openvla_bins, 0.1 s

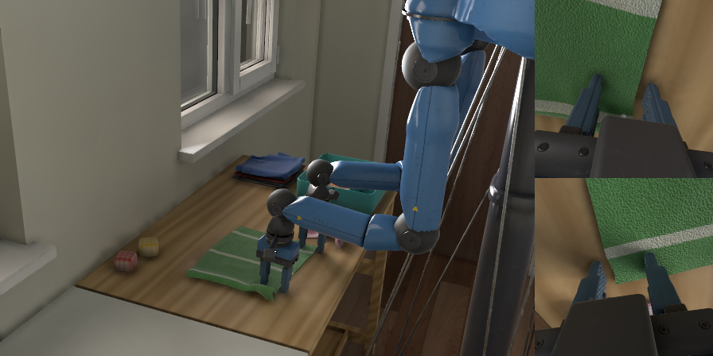R 125 192 1785, -8 91 40, -89 -25 39, 46. L 19 266 1593, -8 91 41, 89 25 -39, 47. Base. Camera 875, 4 -92 -39

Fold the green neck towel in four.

128 129 128 128 128 128 124 128 128 128 128 128 128 128 128 128 128
